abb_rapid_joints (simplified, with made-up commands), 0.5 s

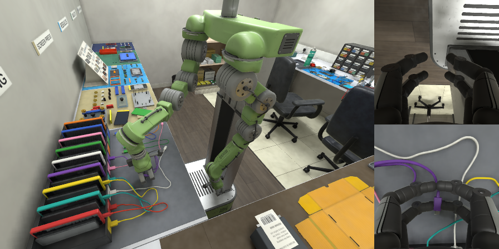R joints -46 33 36 31 55 -133 7, 442 217 845, -14 1 -99, 1 100 1, 0, tips 18 -6 131, 18 7 131, -18 12 131, -18 -11 129. L joints 0 -56 43 48 164 59 -106, 18 198 462, -27 0 -96, 0 -100 0, 30, tips 18 23 147, 18 -23 147, -18 -23 147, -18 23 147. Torso joints 656. Base. Camera 457 675 1495, -29 -72 -63, -94 35 4
T_ROB_R: MoveAbsJ [-46.1,33.5,36.0,30.8,55.1,-132.9,7.1], v10, fine, tool0;
T_ROB_R: g_MoveTo 0.0;
T_ROB_R: Set_thumb [18.1,-6.4,130.9];
T_ROB_R: Set_index [18.4,6.5,131.4];
T_ROB_R: Set_middle [-18.4,11.8,130.6];
T_ROB_R: Set_ring [-18.4,-10.6,129.4];
T_ROB_L: MoveAbsJ [0.0,-55.7,42.8,48.0,164.2,58.9,-105.6], v10, fine, tool0;
T_ROB_L: g_MoveTo 30.1;
T_ROB_L: Set_thumb [18.4,23.2,146.7];
T_ROB_L: Set_index [18.4,-22.8,146.8];
T_ROB_L: Set_middle [-18.4,-22.8,146.8];
T_ROB_L: Set_ring [-18.4,23.0,146.6];
Set_torso [655.9];
Set_base [0.0,0.0,0.0];

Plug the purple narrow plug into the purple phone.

T_ROB_R: MoveAbsJ [-46.4,35.3,31.3,30.5,51.7,-128.8,4.3], v50, fine, tool0;
T_ROB_R: Set_thumb [18.1,11.6,116.8];
T_ROB_R: Set_index [18.4,-20.5,108.5];
T_ROB_R: Set_middle [-18.4,-14.9,109.8];
T_ROB_R: Set_ring [-18.4,14.2,111.1];
T_ROB_L: MoveAbsJ [0.1,-55.7,42.8,47.9,164.2,59.0,-105.7], v10, fine, tool0;
T_ROB_L: g_MoveTo 30.3;
T_ROB_L: Set_thumb [18.4,23.3,146.0];
T_ROB_L: Set_index [18.4,-23.1,146.9];
T_ROB_L: Set_middle [-18.4,-23.1,146.9];
T_ROB_L: Set_ring [-18.4,22.9,147.1];
Set_base [0.1,-0.2,0.0];
